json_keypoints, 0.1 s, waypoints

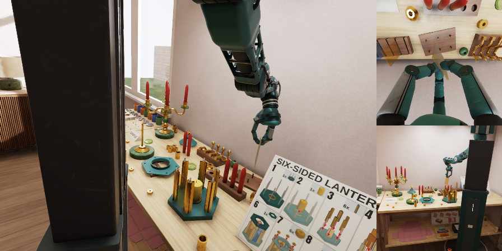R 480 340 229, 2 12 -99, 6 99 12, 0, tips 0 -7 151, 9 5 153, -6 3 151. Base. Camera -39 -346 544, 24 91 -33, 97 -23 9
{"arm": {"points": [477.8, 325.6, 347.9, 479.2, 329.6, 227.5, 480.4, 349.4, 229.9], "thumb": [0.0, -6.8, 150.7], "index": [9.0, 5.2, 152.6], "middle": [-5.6, 3.2, 151.4]}, "base": [0.0, 0.0, 0.000]}

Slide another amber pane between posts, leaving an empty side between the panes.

{"arm": {"points": [464.1, 341.9, 362.1, 466.7, 333.1, 241.0, 457.0, 370.1, 244.1], "thumb": [0.0, 10.6, 139.8], "index": [-18.3, -10.4, 132.0], "middle": [18.5, -10.2, 132.4]}, "base": [-0.2, 0.0, 0.000]}
